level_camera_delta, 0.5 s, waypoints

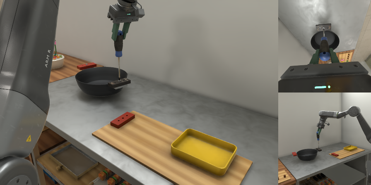R -78 170 907, -26 92 31, -77 0 -64, 33. Base. Camera 1312, 0 41 91, 100 -1 0

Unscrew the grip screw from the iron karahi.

R498502502468501474498 B500500500
